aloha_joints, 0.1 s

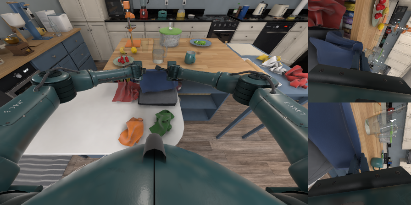R joints 79 17 -97 63 -158 46 -9, 739 -101 1013, 87 0 -49, 49 -1 87, 8. L joints 80 16 -99 63 24 -46 -8, 740 95 1015, 87 -1 -49, 49 0 87, 4. Torso joints 475. Base. Head 0 49. Camera 108 0 1400, 66 0 -75, 0 -100 0
[1.401, 0.284, -1.734, 1.095, 0.412, -0.798, -0.131, 0.04, 1.373, 0.302, -1.689, 1.105, -2.751, 0.805, -0.155, 0.07, 0.475, 0.000, 0.000, 0.000, 0.001, 0.852]

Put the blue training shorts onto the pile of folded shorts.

[1.393, 0.310, -1.735, 1.159, 0.416, -0.833, -0.124, 0.05, 1.360, 0.332, -1.691, 1.173, -2.766, 0.841, -0.133, 0.05, 0.475, 0.000, 0.000, 0.000, 0.001, 0.851]
